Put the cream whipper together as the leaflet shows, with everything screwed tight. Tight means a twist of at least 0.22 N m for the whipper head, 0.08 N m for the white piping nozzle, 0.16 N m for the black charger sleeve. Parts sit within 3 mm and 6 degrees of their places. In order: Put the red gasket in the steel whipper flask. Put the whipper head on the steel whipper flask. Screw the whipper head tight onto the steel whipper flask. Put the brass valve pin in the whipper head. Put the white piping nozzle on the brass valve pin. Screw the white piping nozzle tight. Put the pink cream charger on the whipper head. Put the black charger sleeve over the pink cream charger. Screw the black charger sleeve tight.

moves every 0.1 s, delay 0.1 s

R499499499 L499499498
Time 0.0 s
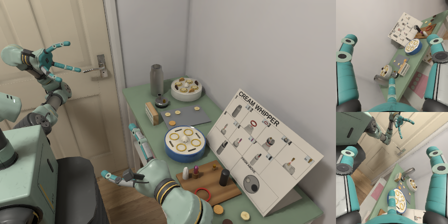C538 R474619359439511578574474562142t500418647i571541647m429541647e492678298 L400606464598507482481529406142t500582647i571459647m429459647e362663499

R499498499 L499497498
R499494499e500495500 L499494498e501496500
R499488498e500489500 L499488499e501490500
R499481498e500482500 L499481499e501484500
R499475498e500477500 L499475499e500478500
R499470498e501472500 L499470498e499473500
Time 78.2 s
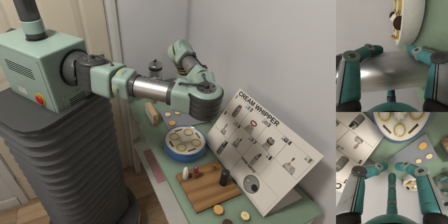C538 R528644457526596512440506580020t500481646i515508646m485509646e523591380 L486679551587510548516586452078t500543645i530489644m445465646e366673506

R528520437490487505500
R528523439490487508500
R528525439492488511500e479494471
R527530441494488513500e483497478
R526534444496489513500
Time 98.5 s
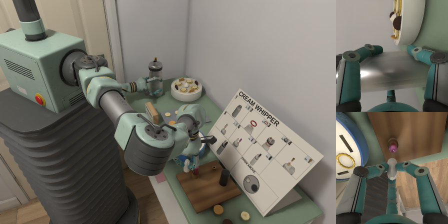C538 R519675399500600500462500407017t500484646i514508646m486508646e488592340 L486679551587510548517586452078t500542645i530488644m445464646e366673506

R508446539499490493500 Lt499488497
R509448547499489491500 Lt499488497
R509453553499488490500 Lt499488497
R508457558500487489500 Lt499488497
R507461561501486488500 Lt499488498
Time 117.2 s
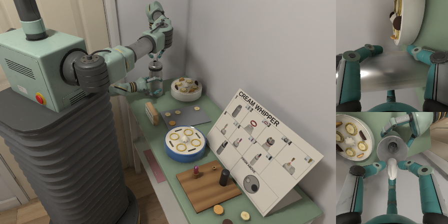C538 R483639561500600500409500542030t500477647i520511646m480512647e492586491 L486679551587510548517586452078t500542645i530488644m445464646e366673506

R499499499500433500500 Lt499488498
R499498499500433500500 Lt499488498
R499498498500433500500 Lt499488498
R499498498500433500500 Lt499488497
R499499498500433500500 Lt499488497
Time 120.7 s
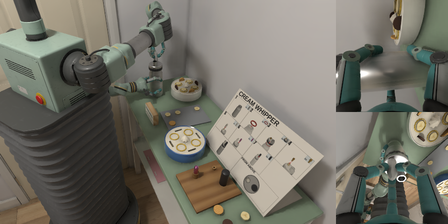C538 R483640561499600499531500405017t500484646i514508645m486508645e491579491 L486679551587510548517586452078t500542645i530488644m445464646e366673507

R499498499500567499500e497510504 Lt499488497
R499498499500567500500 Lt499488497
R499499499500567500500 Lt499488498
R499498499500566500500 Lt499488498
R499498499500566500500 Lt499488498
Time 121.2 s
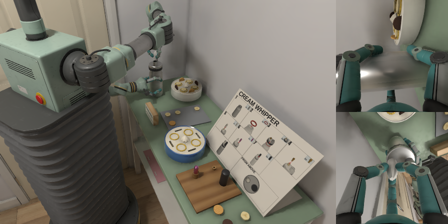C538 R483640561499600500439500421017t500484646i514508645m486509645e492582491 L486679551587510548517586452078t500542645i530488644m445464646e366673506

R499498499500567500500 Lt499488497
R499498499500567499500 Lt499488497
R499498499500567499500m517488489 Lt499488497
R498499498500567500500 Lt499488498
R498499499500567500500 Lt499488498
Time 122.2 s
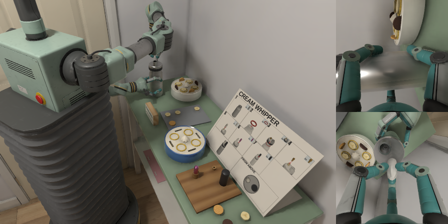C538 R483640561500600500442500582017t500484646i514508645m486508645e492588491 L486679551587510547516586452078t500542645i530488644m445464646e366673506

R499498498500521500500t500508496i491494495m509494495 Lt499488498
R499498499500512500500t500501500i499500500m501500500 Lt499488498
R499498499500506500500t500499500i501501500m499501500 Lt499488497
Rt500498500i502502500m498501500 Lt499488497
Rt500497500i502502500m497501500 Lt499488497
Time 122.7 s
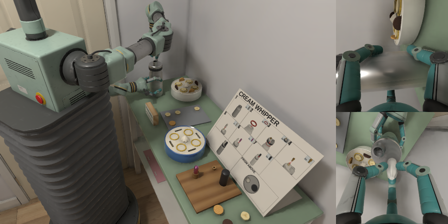C538 R483640561500600500466500594021t500481647i516509645m485509646e491589492 L486679551587510547516586452078t500542645i530488644m445464646e366673506

Lt499488498
Lt499488498
Rt500498499i501501500m498501500 Lt499488498
R498499498500498500500t500498500i502501501m498501501 Lt499488497
R499499498500487500500m498501501 Lt499488497
R499499498500473500500 Lt499488497
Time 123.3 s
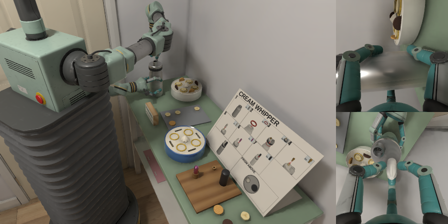C538 R482640561500600500465500594028t500478646i519511646m481511646e491589492 L486679551587510548517586452078t500542645i530488644m445464646e366673506

R499498498500457500500m499501500 Lt499488498
R499498499501445500500 Lt499488498
R499499499500437500500 Lt499488498
R499499499500434500500 Lt499488497
R499498499500433500500 Lt499488497
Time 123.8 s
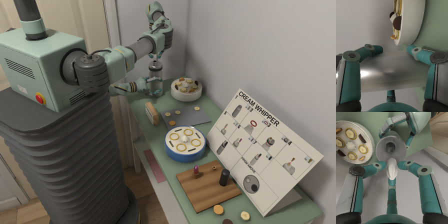C538 R483640561500600500414500550030t500477647i519511646m480512646e492587491 L486679551587510548517586452078t500542645i530488644m445464646e366673506

R499498498500433500500 Lt499488497
R499498498501433500500 Lt499488497
R499499498500434500500 Lt499488498
R499499499500434500500 Lt499488498
R499499499500434500500 Lt499488498
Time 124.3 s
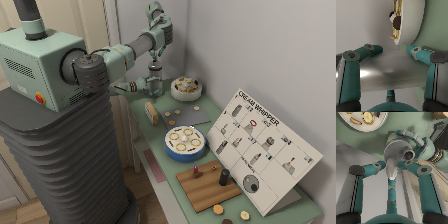C538 R483640561500600500409500458030t500477647i519511646m480512646e492583491 L486679551587510548517586452078t500542645i530488644m445464646e366673506

R499498499500433500500 Lt499488497
R499499498500433500500i501501500e497499501 Lt499488497
R499498498500433500500 Lt499488497
R499499498500433500500 Lt499488498
R499498499500433500500 Lt499488498
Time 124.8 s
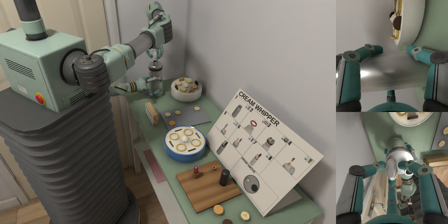C538 R483640561500600500483500401030t500477647i520512646m480512646e491581491 L486679551587510548517586452077t500542645i530488644m445464646e366673506

R499498499500433500500 Lt499488498
R499499499500433500500 Lt499488497
R499499498500434500500 Lt499488497
R499499499500434500500 Lt499488497
R499498498500434501500 Lt499488497
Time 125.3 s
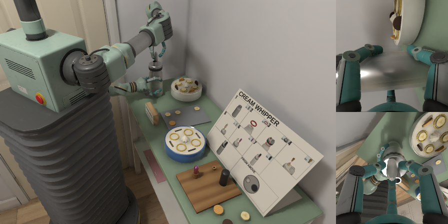C538 R483640561500600500572500430031t500477647i520512646m480512646e491578491 L486679551587510548516586452077t500542645i530488644m445464646e366673506

R499498499500433501500 Lt499488498
R499498498500434500500 Lt499488498
R499499498500439500500 Lt499488498
R499499499500447500500 Lt499488497
R499499499500461500500 Lt499488497
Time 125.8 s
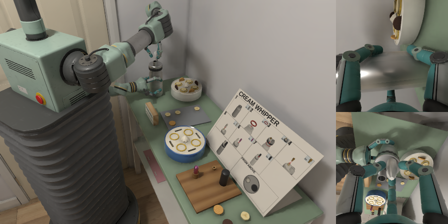C538 R483640561500600500599500516031t500477647i520512646m480512646e490576491 L486679551587510548517586452078t500542645i530488644m445464646e366673506

R499498499500473500500t500504500i497498500m503498500 Lt499488497
R498498498500484500500t500505500i496498500m504498500 Lt499488498
R499499498500493500500t500505500i496498500m504498500 Lt499488498
R499499498500508500500t500505500i496497500m504498500 Lt499488498
R499499498500525500500t500503500i496497500m504497500 Lt499488497
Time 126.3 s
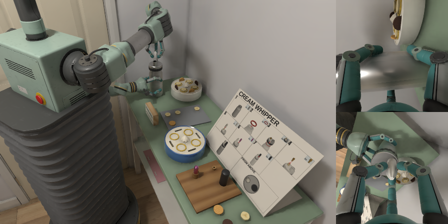C538 R482640561500600500589500546022t500481647i517510646m483510646e490575491 L486679551587510548517586452078t500542645i530488644m445464646e366673506

R499499499500544500500t500500499i496497500m504497500e498509503 Lt499488497
R499500499500556500500t500505498i496498498m504497498 Lt499488497
R499500499500564500500t500512495i488494493m512492493 Lt499488498
R499500499500566499500t500518491i481490487m519488487 Lt499488498
R499499498500567499500t500518491i480489487m520487486 Lt499488498
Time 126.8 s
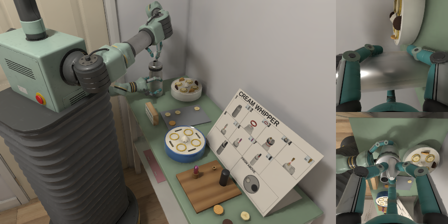C538 R482640561500600500598500480018t500483647i514508646m485509647e490577491 L486679551587510548517586452078t500542645i530488644m445464646e366673506

R499499499500567499500 Lt499488497
R499499498501567500500 Lt499488497
R499499498500567500500 Lt499488497
R499499498500567500500 Lt499488497
R499499499500567500500 Lt499488498
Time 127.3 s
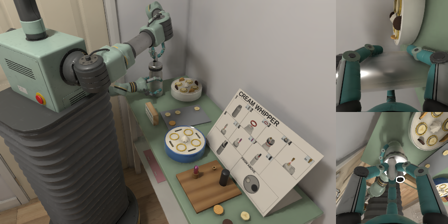C538 R483640561500600500539500408016t500484646i514508646m486509646e491579491 L486679551587510548517586452077t500542645i530488644m445464646e366673506

R499499499500567499500 Lt499488498
R499499499500567500500 Lt499488498
R499499499500567500500e498511502 Lt499488497
R498499499500567500500 Lt499488497
R498499499500567500500 Lt499488497
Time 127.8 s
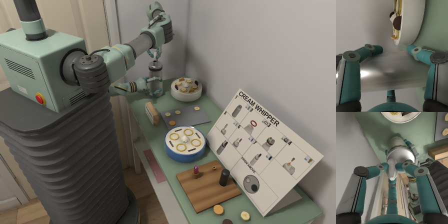C538 R483640561499600500446500416016t500484646i514508646m486509646e492581491 L486679551587510548517586452078t500542645i530488644m445464646e366673506

R498499499500567500500 Lt499488498
R498499499500567500500 Lt499488498
R499499499500567500500 Lt499488498
R499499499500567500500 Lt499488497
R499499499500568500500 Lt499488497
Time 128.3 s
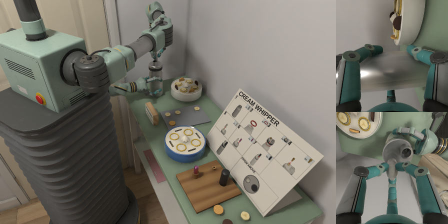C538 R483640561500600500400500496016t500484646i514508646m486509646e492584491 L486679551587510548517586452078t500542645i530488644m445464646e366673506

R498499499500568500500 Lt499488497
R499499499500566500500e496511504 Lt499488497
R499499499500560500500 Lt499488498
R499499499500553500500i481489488m519486487 Lt499488498
R499499499500540500500 Lt499488498
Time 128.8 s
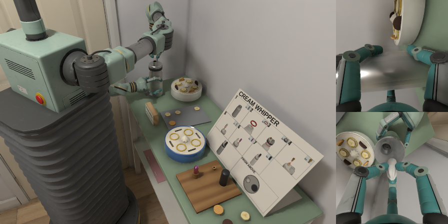C538 R483640561500600500438500578017t500484646i515507646m487510646e492587491 L486679551587510548517586452077t500542645i530488644m445464646e366673506

R498499499500528500500i479490488m517484488 Lt499488497
R498499499500515500500 Lt499488497
Lt499488497
Ri478492488m516483488 Lt499488498
Lt499488498
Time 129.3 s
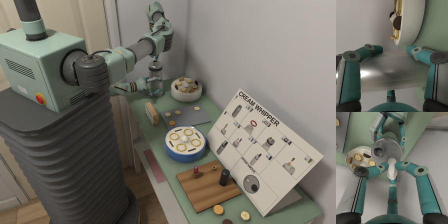C538 R483640561500600500466500594017t500484646i516507646m488510646e492589491 L486679551587510548517586452077t500542645i530488644m445464646e366673506

Lt499488498
Lt499488497
Rt500509496i488496494m509491494 Lt499488497
R499498499t500501500i500499500m501500500 Lt499488497
Rt500499500i501501500m499501500 Lt499488497
Rt500498500i502501500m498501500 Lt499488498
Rt500497499i502502499m497501499 Lt499488498
Rt500495500i503503500m495501500 Lt499488498
Lt499488497
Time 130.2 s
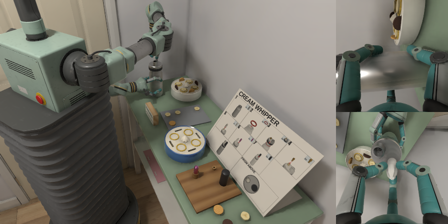C538 R483640561500600500466500594022t500481647i518508646m485511646e492589491 L486679551587510548517586452078t500542645i530488644m445464646e366673506

Rt500497500i502503501m496500501 Lt499488497
R499497498t500499500 Lt499488497
R499491498 Lt499488497
R499483497 Lt499488498
R502471492 Lt499488498
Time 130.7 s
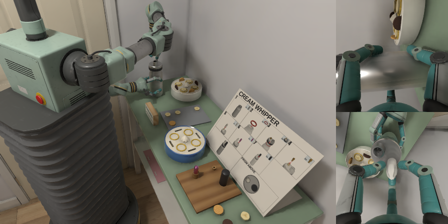C538 R483639561500600500466500594030t500476647i520511647m480512647e492588491 L486679551587510548517586452077t500542645i530488644m445464646e366673506

R506463484501499499500 Lt499488498
R515466468503497498500
R523476453506495497500 Lt499488497
R530487441509493496500 Lt499488497
R533493436511492495500e557513434 Lt499488497
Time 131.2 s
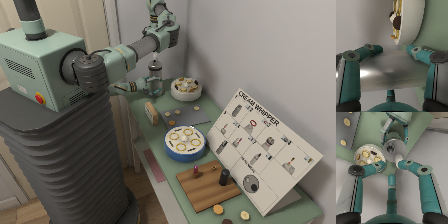C538 R487628553502600503463498593030t500476647i520512647m480512647e501582483 L486679551587510547517586452078t500542645i530488644m445464646e366673506

R534497435511491493500e551516430 Lt499488497
R534499436511491492500 Lt499488498
R533501437510490491500
R533502436507490490500
R532504436504489490500 Lt499488497
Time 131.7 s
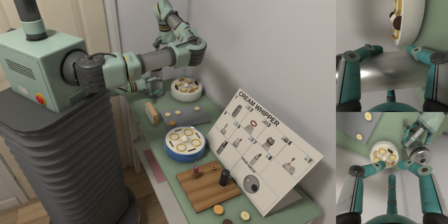C538 R501626527510597521451487586030t500476647i520512647m480512647e523587453 L486679551587510548517586452077t500542645i530488644m445464646e366673507

R531505436500489491500 Lt499488497
R529506436497489493500 Lt499488497
R527507435494489494500 Lt499488498
R525508434492488495500 Lt499488498
R523509434491488495500 Lt499488498
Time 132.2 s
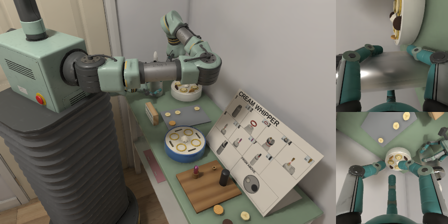C538 R515629500518595524436493577030t500476647i520512647m480512647e530589423 L486679551587510548517586452077t500542645i530488644m445464646e366673507

R521510434491488495500 Lt499488497
R518511433492488494500 Lt499488497
R516513432492488494500 Lt499488497
R513515432492488495500 L498498500t499488497
R510516432491489495500 Lt499488497
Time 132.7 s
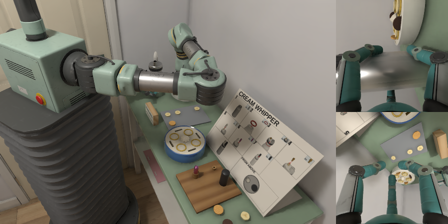C538 R525634472522596517424507564030t500476647i520512647m480512647e528589395 L486679551587510548517586452077t500542645i530488644m445464646e366673507

R508518432490489496500 Lt499488498
R506519433490489498500 Lt499488498
R505521433490489501500 Lt499488498
R503523434490489505500 Lt499488497
R501525434491490508500e465496451 Lt499488497
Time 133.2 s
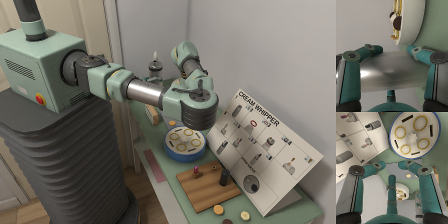C538 R529642444525597508415518549030t500476647i520512647m480512647e517589369 L486679551587510548517586452078t500542645i530488644m445464646e366673507

R500527435493490510500e464497457 Lt499488497
R499531436494491511500 Lt499488497
R499535439496491512500 Lt499488498
R498539442498491511500 Lt499488498
R498543448499492509500 Lt499488498
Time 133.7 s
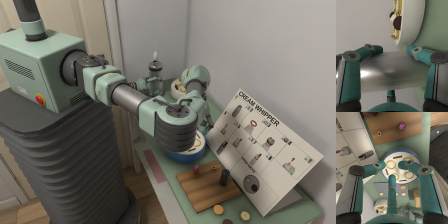C538 R529655417510599500407509535030t500476647i520512647m480512647e502587350 L486679551587510548517586452078t500542645i530488644m445464646e366673507

R497544456500494507500e483503486 Lt499488497
R497538468500496504500e490507492 Lt499488497
R498528479500497502500 Lt499488497
R498515489 Lt499488498
Lt499488498
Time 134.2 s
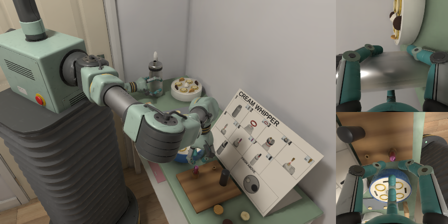C538 R529672399500600500403500526031t500476647i520512647m480512647e494588344 L486679551587510548517586452077t500542645i530488644m445464646e366673507

Lt499488498
R499499500 Lt499488497
Lt499488497
Lt499488497
Lt499488497
R498498500 Lt499488498
R498498501 Lt499488498
Lt499488498
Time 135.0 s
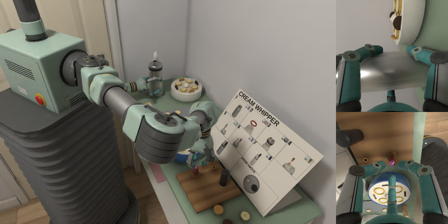C538 R529674398500600500403500526031t500476647i520512647m480512647e494588343 L486679551587510548517586452077t500542645i530488644m445464646e366673507

Lt499488497
Lt499488497
Lt499488497
Lt499488498
Lt499488498
R498501500 Lt499488498
R498507500 Lt499488497
R498515500 Lt499488497
R498522500 Lt499488497
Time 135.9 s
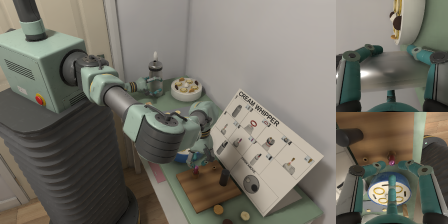C538 R529675399500600500403500526031t500476647i520512647m480512647e494588344 L486679551587510548517586452078t500542645i530488644m445464646e366673507

R499524500t500508500i493496500m506496500 Lt499488498
R499520500t500502499i498499499m502499499 Lt499488498
R499513499t500505498i493496497m507496497 Lt499488498
Rt500505500i495498500m504497500 Lt499488497
Rt500503501i497499501m502499501 Lt499488497
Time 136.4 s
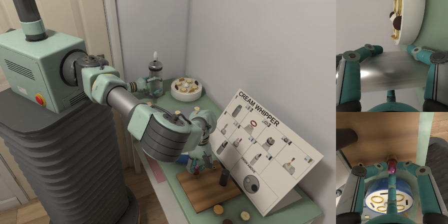C538 R528684399500600500403500526022t500481646i516509646m484509646e497590346 L486679551587510548517586452077t500542646i530488644m445464646e366673507

Rt500503501i498499501m501499501 Lt499488497
R498499500t500501500i499499500 Lt499488498
Rt500505498i494496497m506497497 Lt499488498
Rt500508496i489494494m511494494 Lt499488498
R499498500t500510495i487493493m513493493 Lt499488497
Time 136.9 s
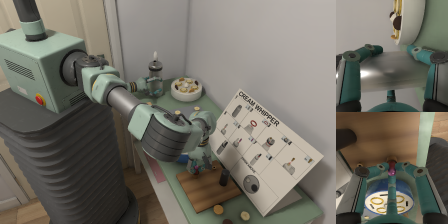C538 R528684399500600500403500526015t500484647i513508646m486508646e497590346 L486679551587510548517586452077t500542645i530488644m445464646e366673507

R499493499i488493493 Lt499488497
R499486500 Lt499488497
R498477500m511493494 Lt499488497
R499469502500499500500e493495494 Lt499488498
R500459510500497498500e494494495 Lt499488498
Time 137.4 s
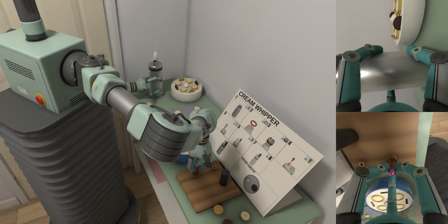C538 R529681399500600500403500526012t500486646i512507646m488507645e496589345 L486679551587510548517586452077t500542645i530488644m445464646e366673507

R501450519500496497500 Lt499488498
R501446531499494494500 Lt499488497i472498490
R501447540499493492500 Lt499488497
R500451549500491490500 Lt499488497
R500455553500491488500 Lt499488498
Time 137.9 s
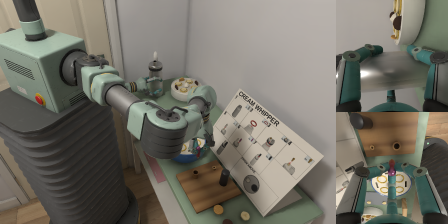C538 R530662408506600500402506519012t500486646i512507646m488507645e497586346 L486679551587510548517586452077t500542645i530488644m445464646e366673507

R498459557501490488500 Lt499488498
R497463559502490488500 Lt499488498
R495467562504489490500 Lt499488497
R494469563504488492500 Lt499488497
R493472564504487495500 Lt499488497
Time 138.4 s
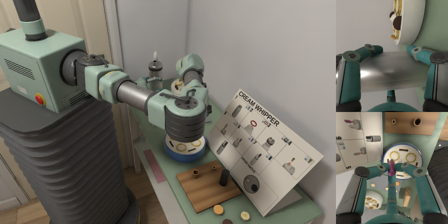C538 R530646431522598503403522506012t500486646i512507646m488507645e510586360 L486679551587510548517586452077t500542645i530488644m445464646e366673507

R491474564504487498500 Lt499488498
R489476565503487500500 Lt499488498
R486477565503486500500 Lt499488498
R483479565502486501500e523501566 Lt499488497e502500500
R480481565503486501500 Lt499488497
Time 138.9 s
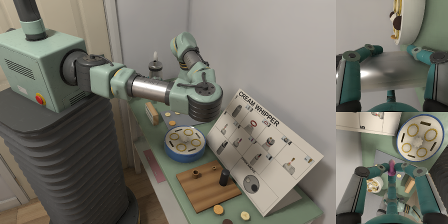C538 R527635459524596513404525489012t500486646i512507646m488507645e524590383 L486679551587510548517586452077t500542646i530488644m445464646e366673507

R477482564502486501500 Lt499488497
R475484564502486500500 Lt499488498
R472485563502486500500 Lt499488498
R470487562503486500500 Lt499488498
R468488561502487501500 Lt499488497
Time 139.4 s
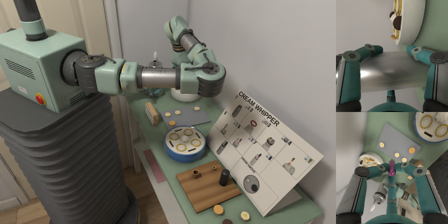C538 R518629486520596520408525470012t500486646i512507646m488507645e530589411 L486679551587510548517586452077t500542646i530488644m445464646e366673507

R466489561500487502500 Lt499488497
R464490560497488503500 Lt499488497
R463491560494488504500 Lt499488497
R462493560491489505500 Lt499488498
R462494560489490506500 Lt499488498
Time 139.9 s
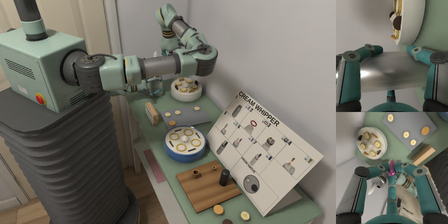C538 R504625512512597521414521453012t500486646i512507646m488507645e527586440 L486679551587510548517586452077t500542645i530488644m445464646e366673507

R461496560488490506500 Lt499488498
R462498559488491506500 Lt499488497
R464500557490492505500 Lt499488497
R467503554492493503500 Lt499488497
R474504543 Lt499488497
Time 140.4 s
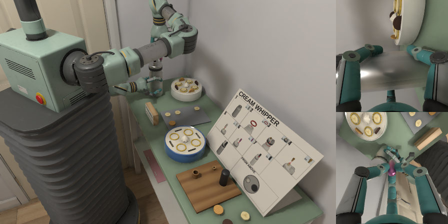C538 R489624537501600504421504439012t500486646i512507646m488507645e512579470 L486679551587510548517586452077t500542645i530488644m445464646e366673507

R482504530498497500500 Lt499488498
R490503515 Lt499488498
Lt499488498
Lt499488497
Lt499488497
